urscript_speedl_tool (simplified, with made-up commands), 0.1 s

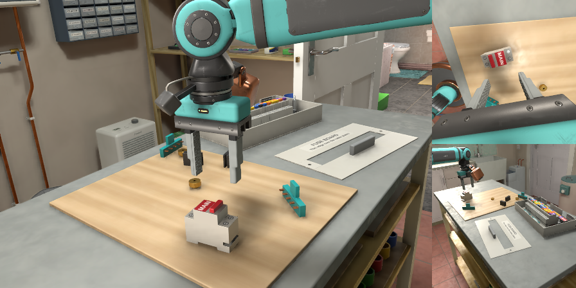R -15 261 569, 0 100 1, -87 0 50, 61. Base. Camera 377, -2 35 94, 100 6 0

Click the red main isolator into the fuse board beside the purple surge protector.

speedl(in_tool([0.089, -0.018, 0.036, -0.01, 0.00, -0.04]), a=5)
rq_move(113)
set_base([0.000, 0.000, 0.00])
